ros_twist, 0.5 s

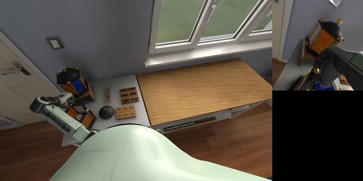R 573 406 927, 0 0 -100, 96 -28 0, 18, tips 15 33 148, 31 70 150, 6 70 149, -13 51 67. Base. Camera 101 -13 1667, 56 -10 -82, -18 -98 0

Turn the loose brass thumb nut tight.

twist: {linear: {x: 0.000, y: 0.000, z: 0.000}, angular: {x: 0.00, y: 0.00, z: 0.00}}
gripper: {position: 0.040}
thumb: {thumb_x: 0.008, thumb_y: -0.018, thumb_z: 0.002}
index: {index_x: 0.001, index_y: 0.030, index_z: 0.001}
middle: {middle_x: 0.005, middle_y: 0.027, middle_z: 0.002}
ring: {ring_x: 0.000, ring_y: -0.004, ring_z: 0.020}
cmd_vel: {linear: {x: 0.000, y: 0.000}, angular: {z: 0.000}}
